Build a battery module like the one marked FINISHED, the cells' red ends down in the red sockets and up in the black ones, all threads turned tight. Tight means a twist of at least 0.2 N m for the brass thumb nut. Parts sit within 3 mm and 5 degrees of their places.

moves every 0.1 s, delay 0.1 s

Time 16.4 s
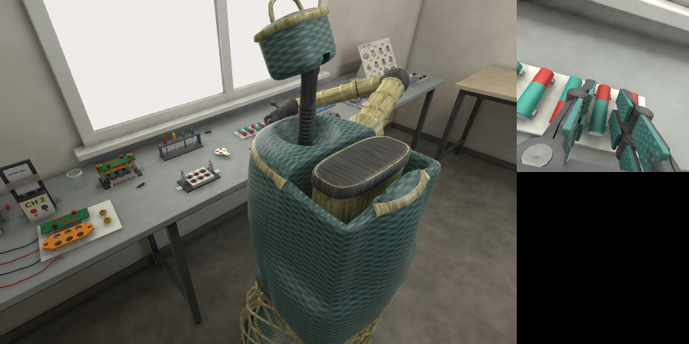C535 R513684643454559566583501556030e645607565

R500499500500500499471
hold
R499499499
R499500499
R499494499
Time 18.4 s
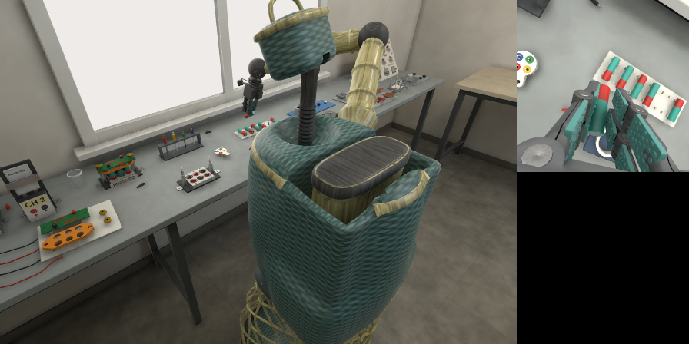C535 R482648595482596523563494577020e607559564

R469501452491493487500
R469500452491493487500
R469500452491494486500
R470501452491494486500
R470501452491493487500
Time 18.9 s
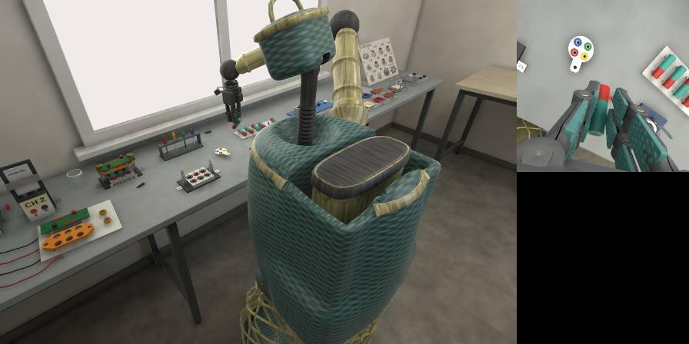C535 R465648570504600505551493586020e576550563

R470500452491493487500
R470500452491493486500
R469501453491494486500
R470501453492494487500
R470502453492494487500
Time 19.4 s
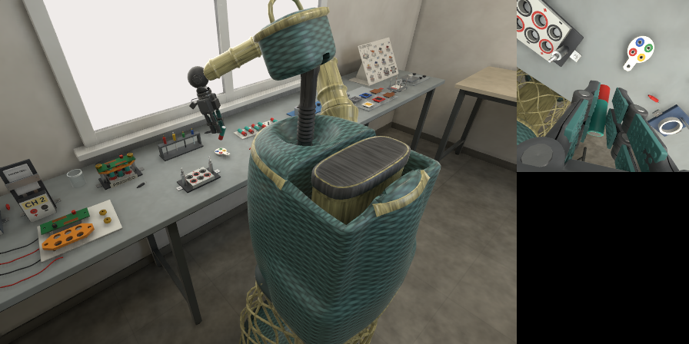C535 R450648547527596492540497592020e550550561

R471505453493493486500
R471509454493493485500
R474517459495494487500
R481528465496495489500
R490535475497497492500
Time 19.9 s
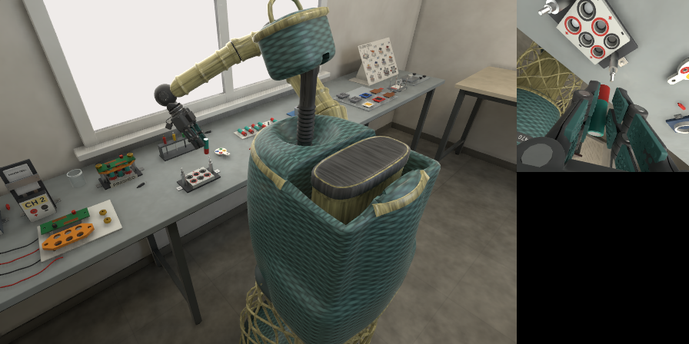C535 R434654524551585486528500596020e517556553

R498537488
R503532497500499500500
R504524500
R502514499
R501506499
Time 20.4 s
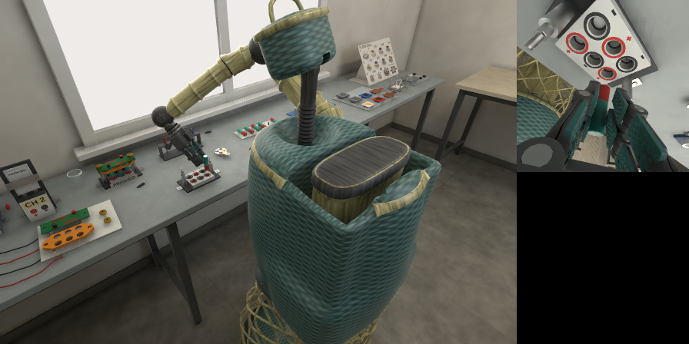C535 R434671519556582485525500597020e505566553

R501501500
hold
hold
R498499501500501500500
R496500501500502500500
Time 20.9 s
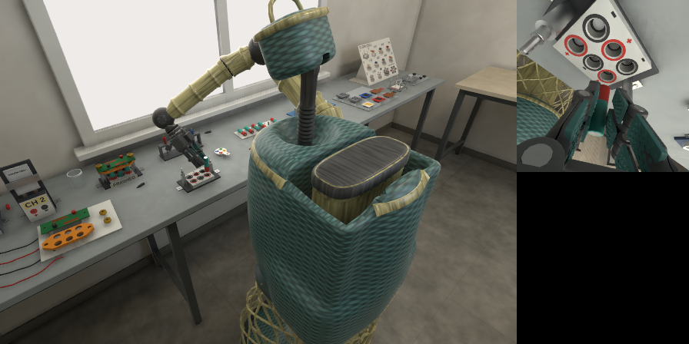C535 R434672519555582485526500597020e505567553

R497507501
R499514500
R500513500
R499509500
R499507500
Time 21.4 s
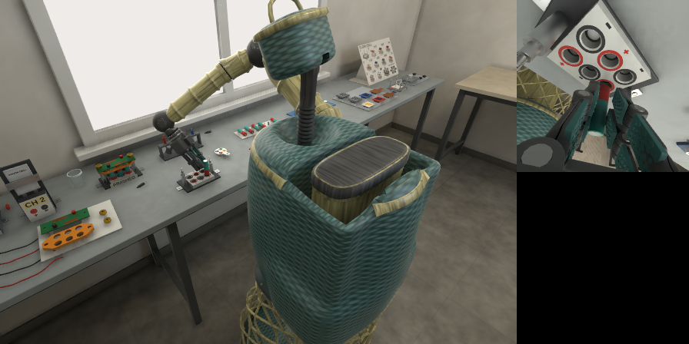C535 R433677519555582484527500596020e503570554

R500507499
R500507499
R500507500
R500505500
R500504500
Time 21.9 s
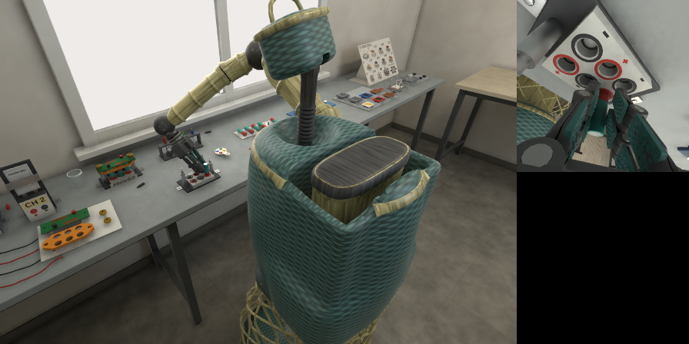C535 R433681519555582484527500596020e502572554

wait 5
R500501500
hold
hold
R500501500500500500510
R500501500500500500505
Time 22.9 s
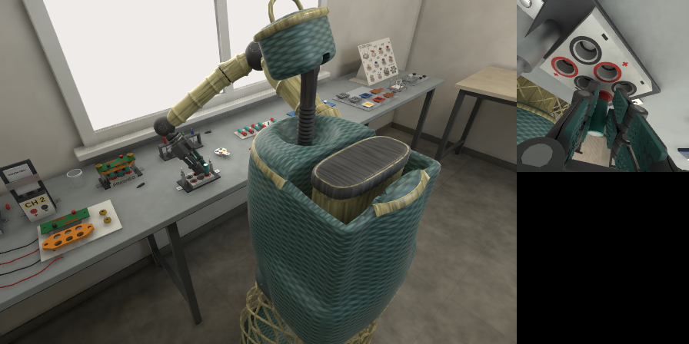C535 R433681519555582484527500596020e501573554

hold
hold
hold
hold
R499494500
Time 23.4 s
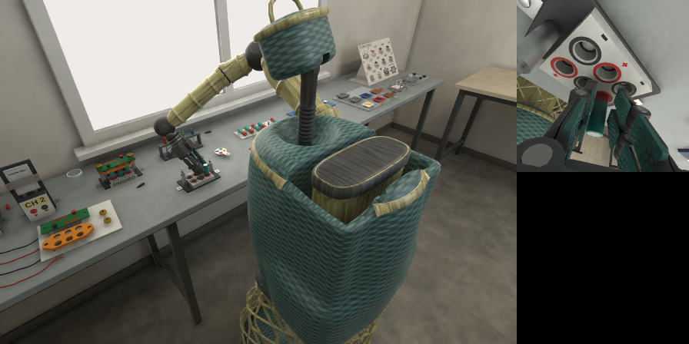C535 R433682519555582484527500596025e501573554

R497484500
R495473504501500502500
R496464509501502504500
R501464518502504507500
R509473528504506512500
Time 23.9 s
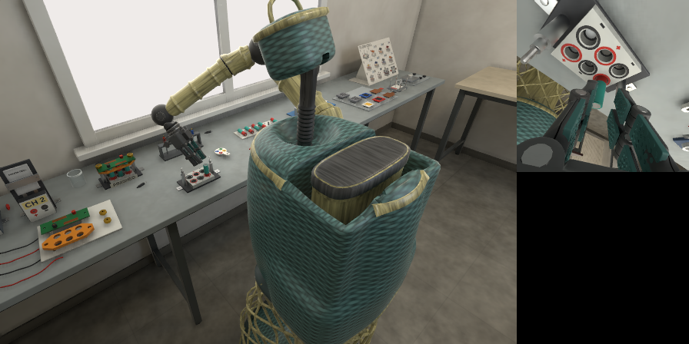C535 R431669522551584484529500596025e505567554

R515482535505507515500
R518488537506507516500
R518493536507507516500
R517495536508507516500
R517497537509507515500
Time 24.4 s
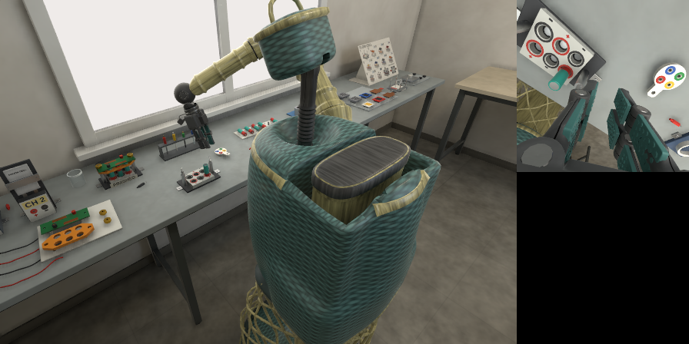C535 R440661541524597490541499591025e532556560

R518498537510507514500
R518499537510507514500
R518499537510507515500
R518500537510507515500
R518500537510507514500
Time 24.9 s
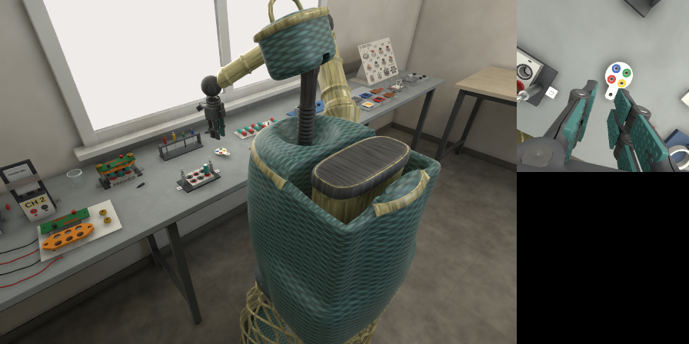C535 R450660562496600508554496584025e558550563

R517500537510507514500
R517499537510507514500
R518499538510507514500
R518500538510507514500
R518501538511508514500
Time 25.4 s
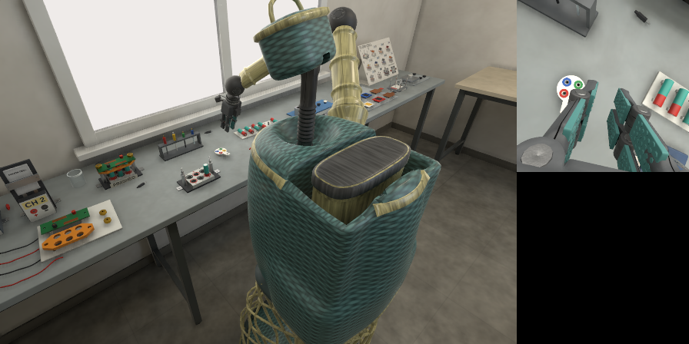C535 R460660582473592528566497575025e579548562

R518503537511508514500
R517507536512507513500
R517511536512507513500
R516514534513508512500
R516517533513508511500
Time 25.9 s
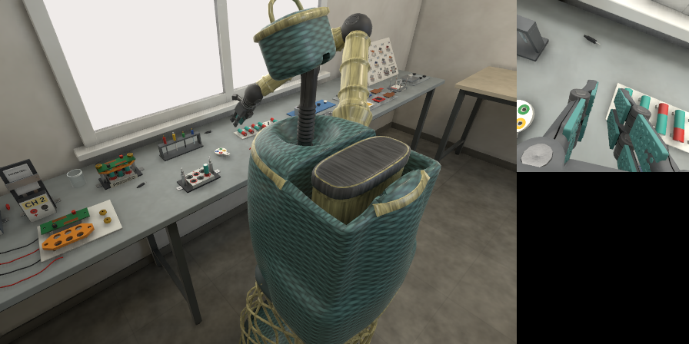C535 R471664602457575550576500565025e595554564

R513519529512507510500
R511522525511506509500
R508521517508504506500
R504519508
R501513501502501501500
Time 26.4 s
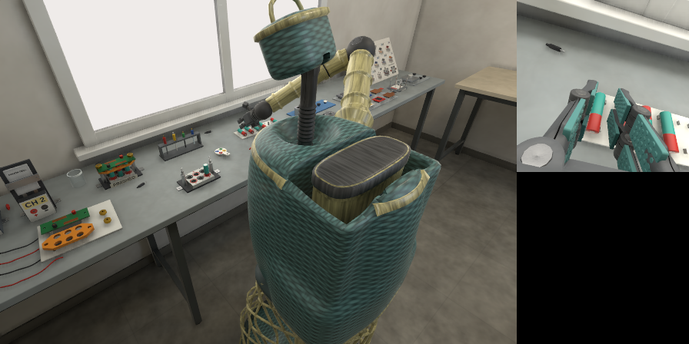C535 R477675614454559567582500557025e606576574

R500505499
R499501499
hold
hold
R497506503499500499504
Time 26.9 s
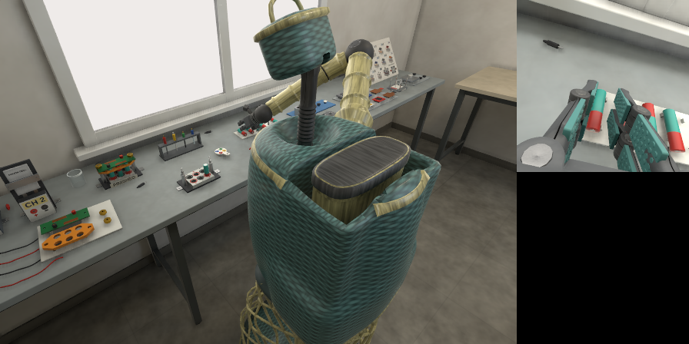C535 R477677614454557568583500556025e606580575

R495512505
R495514505499500499500
R496512503
R498508501
R499507500
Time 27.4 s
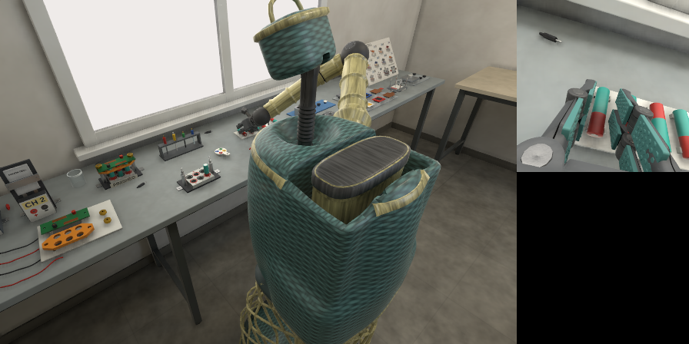C535 R475683616455559567583500556029e602582577

hold
hold
hold
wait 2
R500500500500500500471
hold
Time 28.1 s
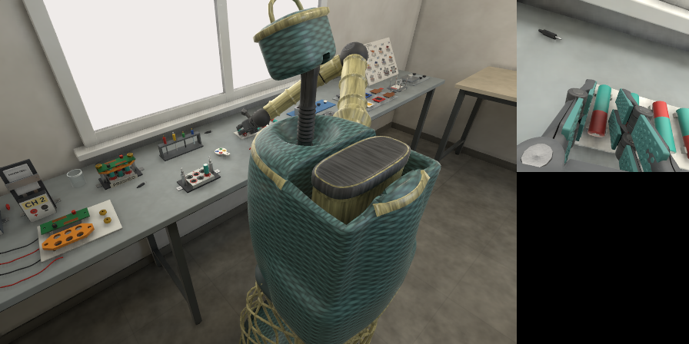C535 R475685617455559567583500556029e601583578

hold
hold
hold
hold
R500494499
R499485499
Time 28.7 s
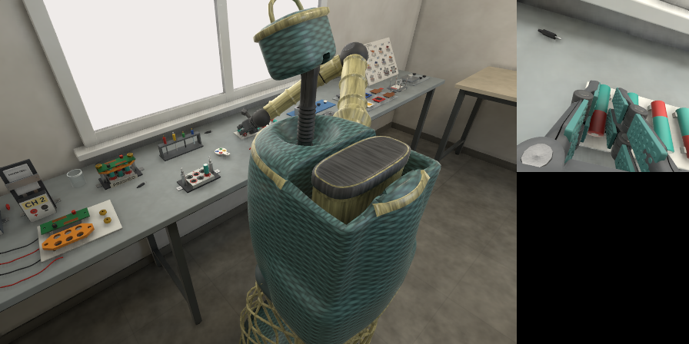C535 R475685617455559567583500556020e601583578

R496475493497498497500
R492468482493496494500
R488465473490494491500
R485468469488493489500
R485473467487493488500
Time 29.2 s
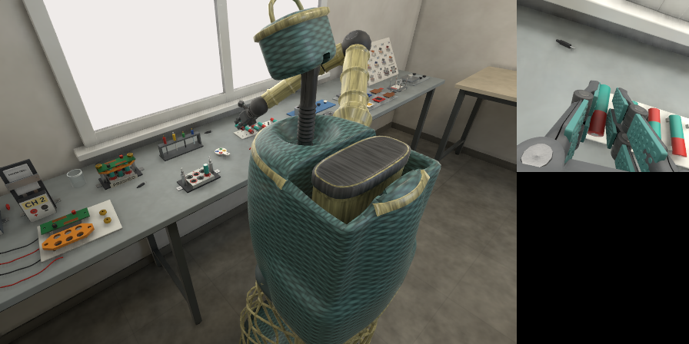C535 R472672610455568558579499561020e599567571

R484478466487493488500
R483483464488493487500
R482489462489493486500
R481493460489493486500
R479497458490492486500
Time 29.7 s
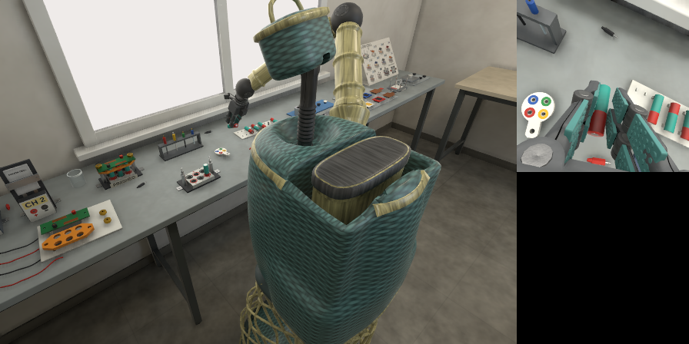C535 R463661592467587536570497571020e581544557

R479500457490492485500
R479501456490492485500
R480501457490493486500
R481500458490493486500
R481500457490493485500
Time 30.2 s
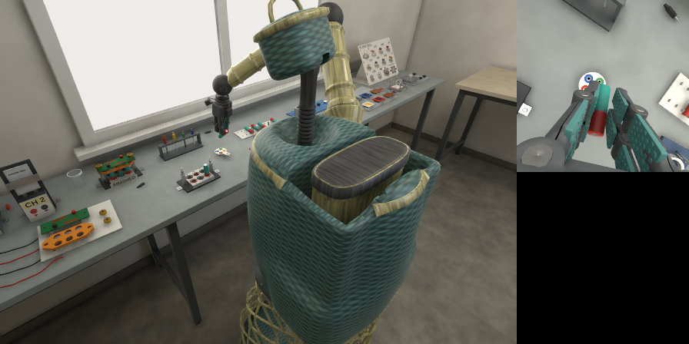C535 R451660569488598515559495581020e563544558

R480501457490493485500
R479501457490493485500
R480500458490492485500
R481500458490493486500
R481501458490493486500
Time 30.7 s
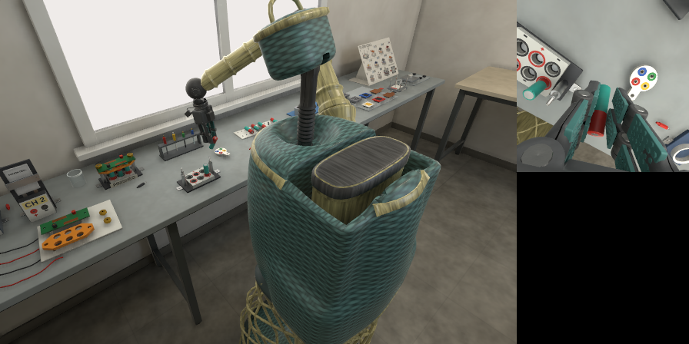C535 R440660547514599497546496589020e539549557

R480502458491493485500
R480504459493493484500
R481506460494493484500
R483510460494493485500
R487516466495494487500
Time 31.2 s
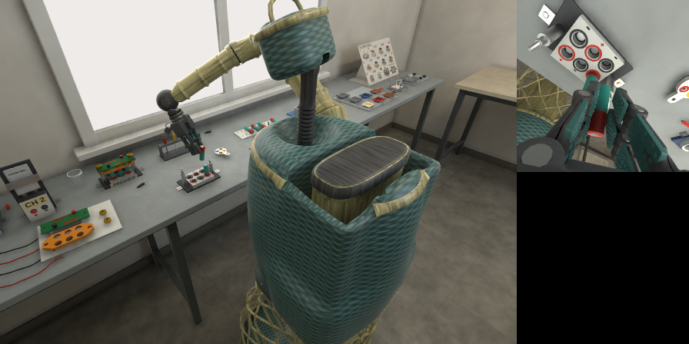C535 R429662525543589485533500594020e512558552

R495523478497496491500
R501525488499498496500
R503521495
R503514499500500500500
R502507500
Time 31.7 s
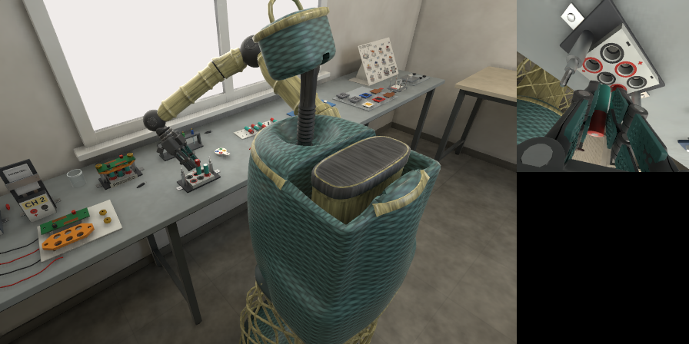C535 R426673514556582484527501596020e497568548

hold
hold
hold
R499501500
R499504500500500499500
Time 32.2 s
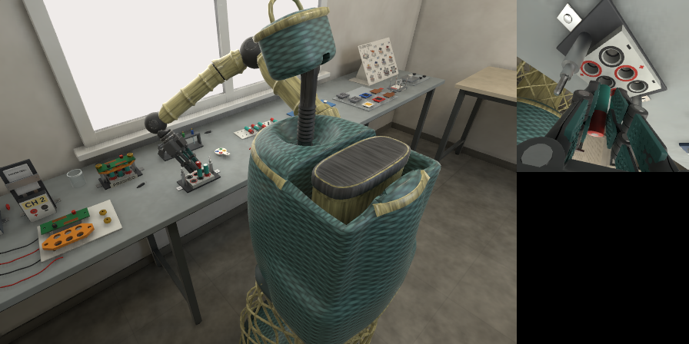C535 R427675514556582484527501596020e497569548

R499507500
R499507500
R500507500
R500507500
R500507499
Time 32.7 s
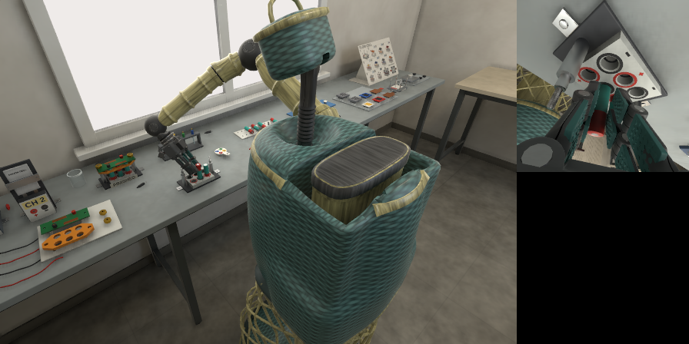C535 R426678514556581484527500596020e495571548

R499507499
R499506499
R500504500
R500502500500500500500
hold
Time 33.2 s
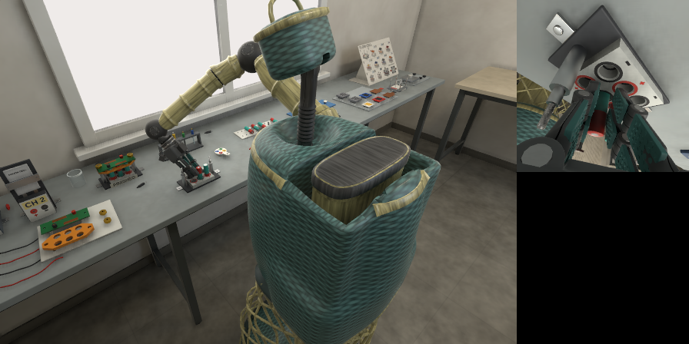C535 R426682514557581484527500596020e494573549

hold
R500500499500500500510
R500500499500500500505
hold
hold
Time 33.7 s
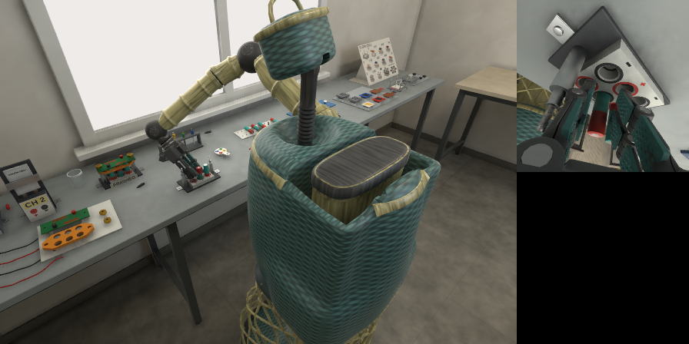C535 R426682514557581484527500596027e494573549

hold
hold
R498494501
R496484501
R496473504500500501500
R497463509501501503500
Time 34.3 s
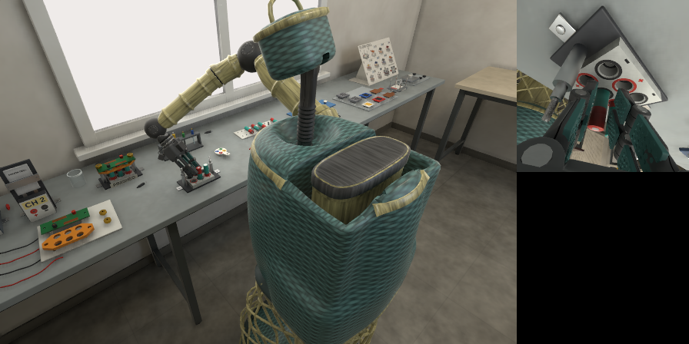C535 R425679514557581484527500596025e494572548

R503463520502504507500e528472504
R514471532504506511500
R522480541505507514500
R525487545506508515500
R526493547507509515500
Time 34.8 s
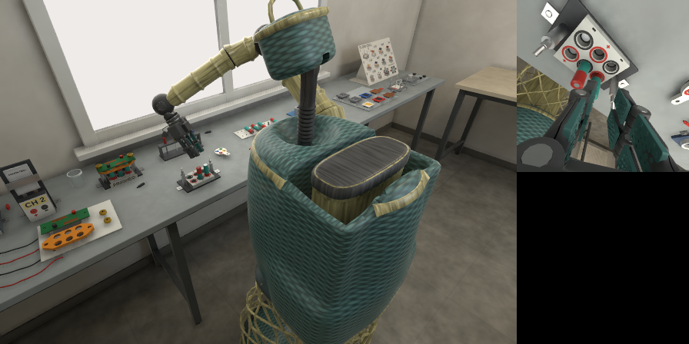C535 R432662530539591486536499593025e520556554

R526496546508508515500
R526498546509508514500
R527499547510508514500
R527500548510508514500
R527500547510508514500
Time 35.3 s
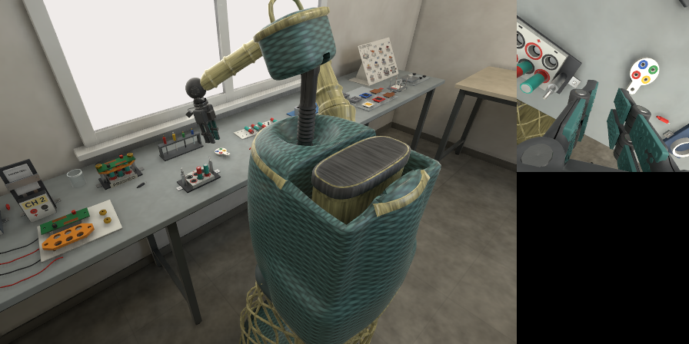C535 R445661553514599496549496587025e545550560

R527500546510508514500
R526499546510508514500
R526499547510508514500
R526499547510507514500e544497497
R526500547510507514500e542498496
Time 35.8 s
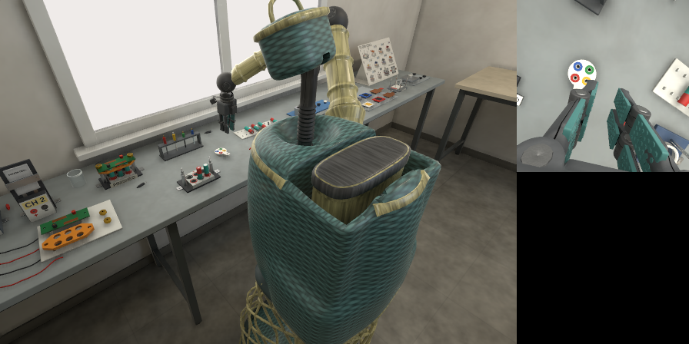C535 R461660578489598515563496577025e573548561

R526501546510508513500e539501497
R525504546511509513500e534504498
R525507546512509513500e530505499
R525512544512508512500
R524518542512508511500
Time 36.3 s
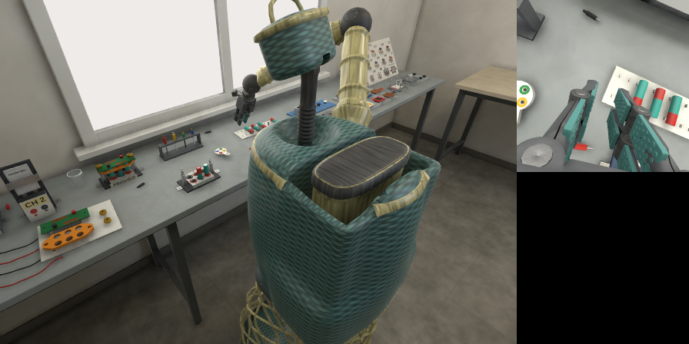C535 R476662603469588536575499566025e594549560

R520523537511507510500
R515524529510506507500
R510522519507505505500
R504519508
R501513502
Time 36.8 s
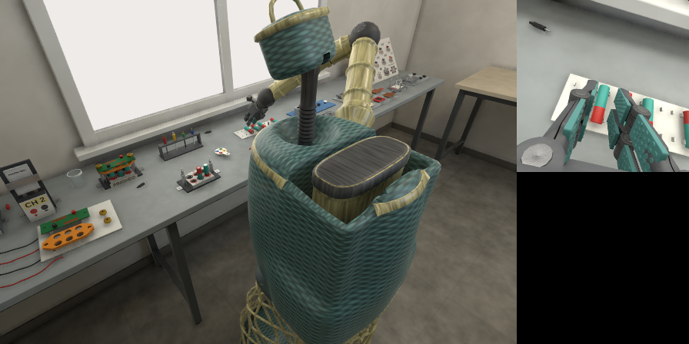C535 R486674621461574555582501557025e606564567

R500506500
hold
R499499499
hold
hold
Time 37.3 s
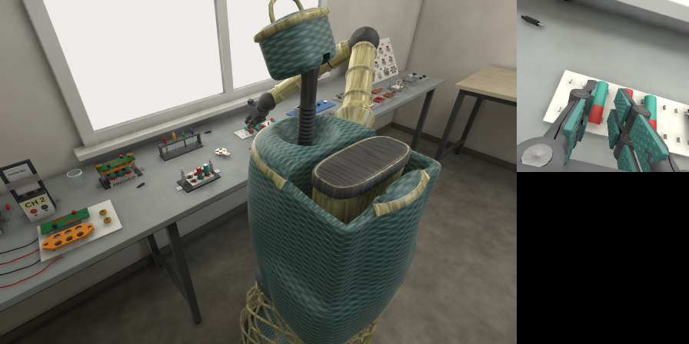C535 R486677621461574556582501557025e606567569

R497506503502500501504
R495512505503500501500
R495514505503500501500
R495511504502500502500
R497508501
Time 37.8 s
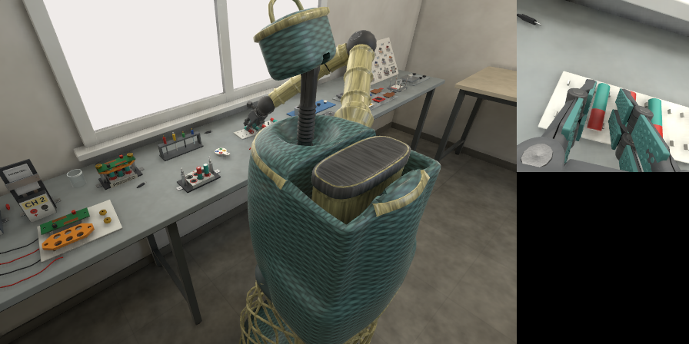C535 R485681623461571558582500557029e605571571

R499506500
R500503500
hold
hold
hold
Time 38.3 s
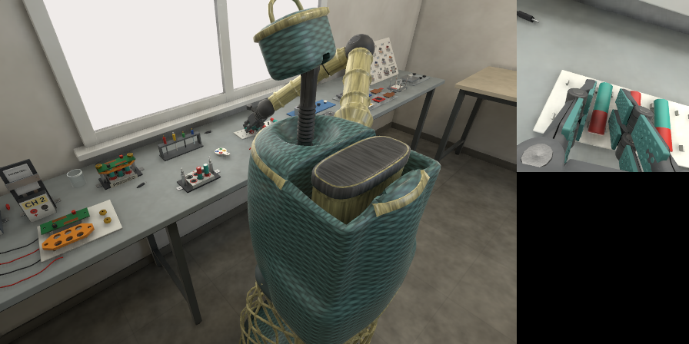C535 R484684623460570558582500557029e605575573

hold
R500500500501500500471
hold
hold
hold
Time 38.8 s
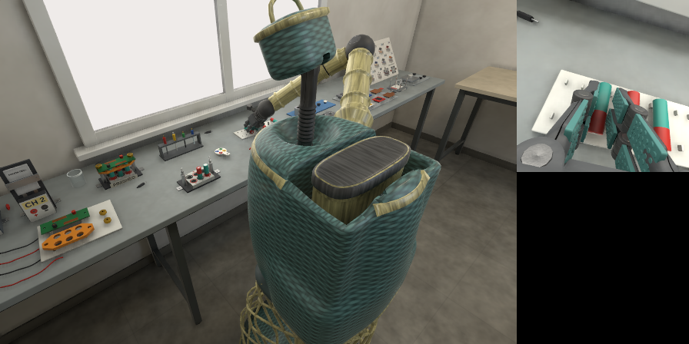C535 R484684623460570559582500557020e605575573

R499494499
R499485498499499500500
R496475492497498497500
R490468483493496494500
R485467476490495491500
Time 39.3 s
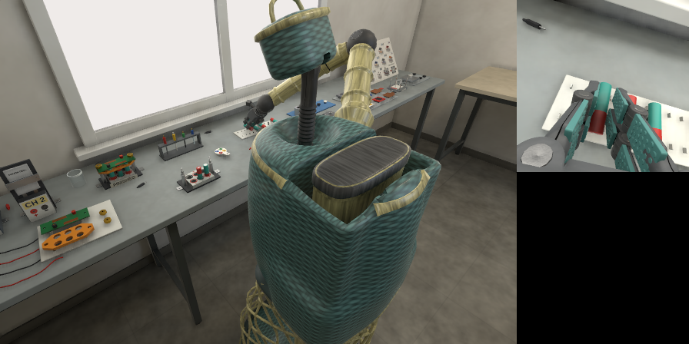C535 R483677621460573555581500559020e604569570

R484470474489494490500e470453475
R484475473489494490500e485478487
R483480470489493489500e488491496
R481485467488493487500e482495499
R476488462488492486500
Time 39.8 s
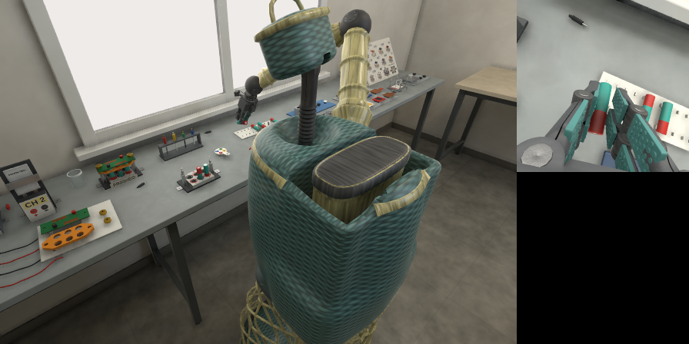C535 R474663607470589535574498568020e593551561

R475491460489492486500
R477495460490493486500
R477499459490493486500
R476501459490493485500
R476501459490493485500
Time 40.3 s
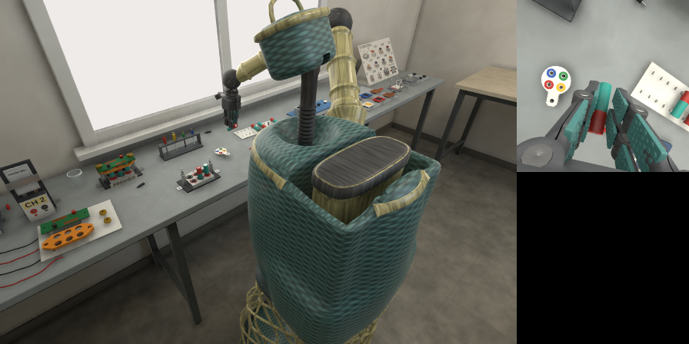C535 R461660586491599514563495577020e575549562

R476500460490492486500
R477500460490492486500
R477500460490493485500
R476500460490493485500
R476500460490493485500
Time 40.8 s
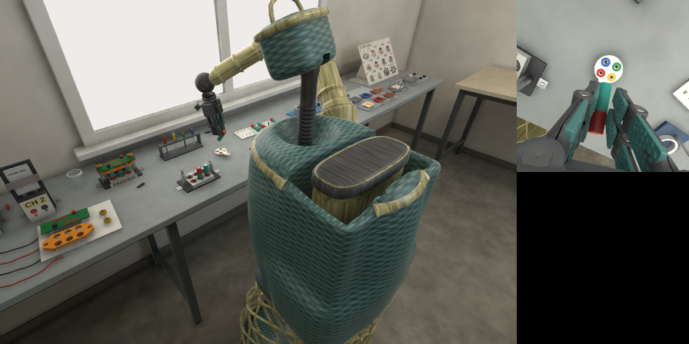C535 R448660565517598495550495586020e549551562

R477500460491493486500
R477501461491493486500
R478502461491493485500
R477503462492493484500
R477505462494493484500
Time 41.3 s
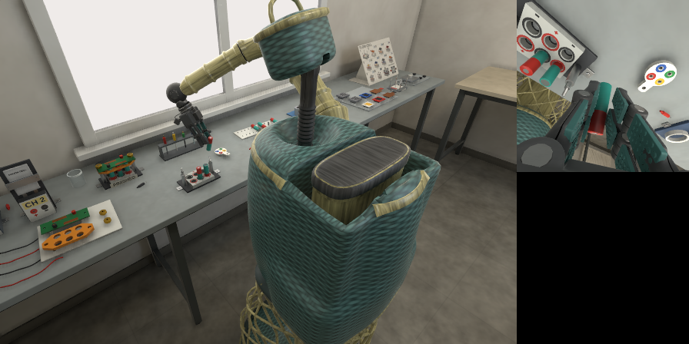C535 R435661544545588483537499593020e522559557

R479510462495493485500
R483515466495494486500
R490522476496496490500
R498526486498498494500
R503523494
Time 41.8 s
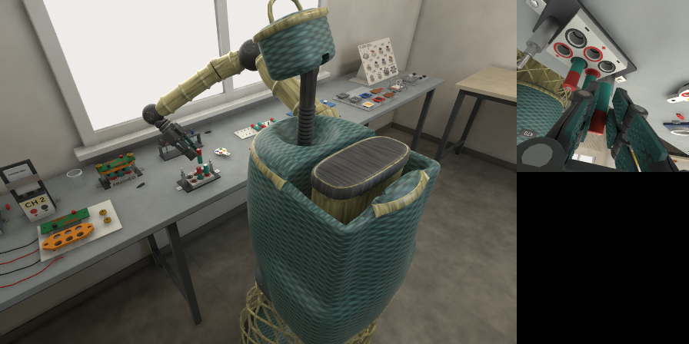C535 R425669527566573481527500596020e496571549

R504517498e495506500
R502508500
R500502499
hold
hold
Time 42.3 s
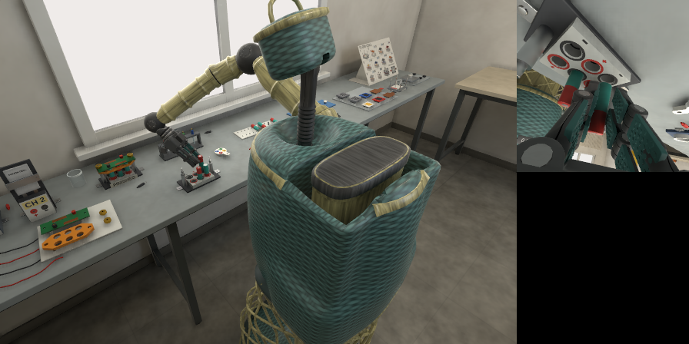C535 R426675526567572481527500596020e493575549

R500502501
R500504501500499499500
R500506500
R500507500
R500507500
R500507500
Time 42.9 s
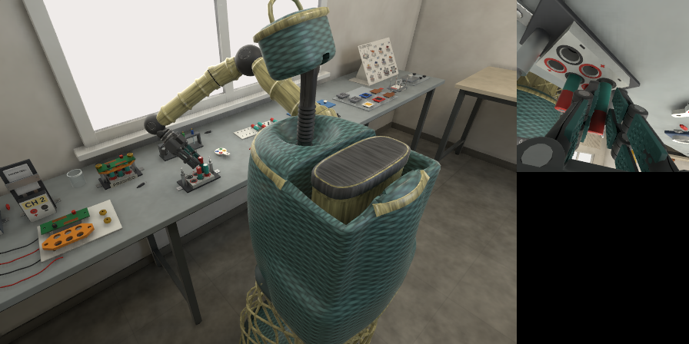C535 R426678527567572482526500597020e492576549

R500507499
R500506499
R500505500
R500504500
hold
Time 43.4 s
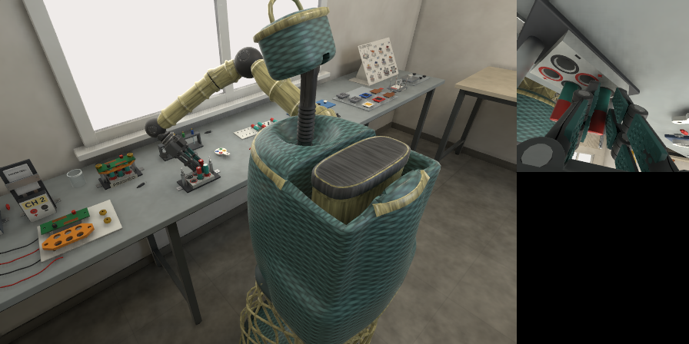C535 R427681526567572482526500597020e491578549

hold
hold
R500500500500500500510
R500500500500500500505
hold
hold
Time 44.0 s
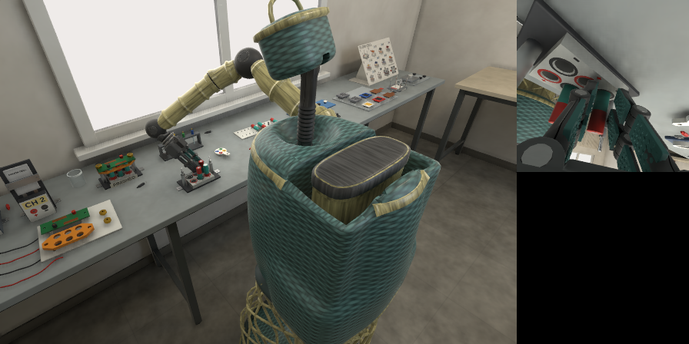C535 R426682527567572482526500597026e491579549

R498494500
R496485500
R496473503501501501500
R498463508501501503500
R506462517502502506500
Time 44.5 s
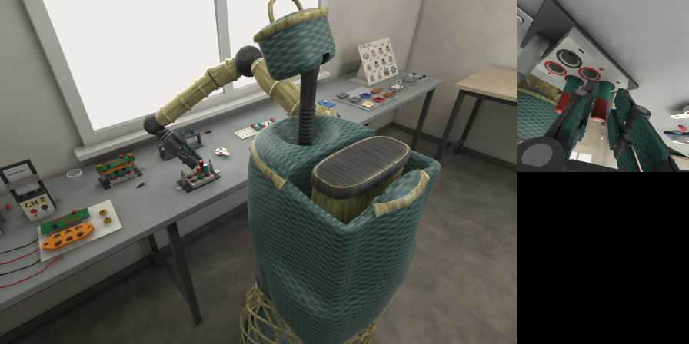C535 R425676527567572482527500596025e492576548

R518470528503505511500
R528479536504506514500
R532486540506506515500
R533492540507506515500
R532496540508506514500e560479515
